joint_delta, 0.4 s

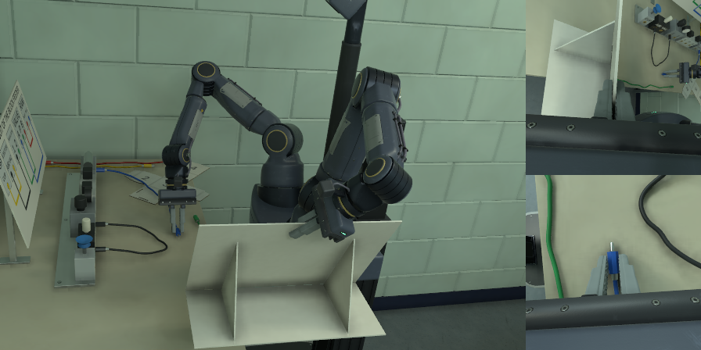R joints 36 54 44 117 122 -33 -43, 398 -92 868, 0 45 -90, 100 1 0, 14. L joints 34 -7 -39 91 31 93 111, 241 488 1202, 56 -43 -71, -3 -87 50, 3. Torso joints 565. Base. Camera 612 1435 1788, -26 -87 -42, -96 24 10

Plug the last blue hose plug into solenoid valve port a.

R516475527498530479496486 L501501499499501504500497 B500500500
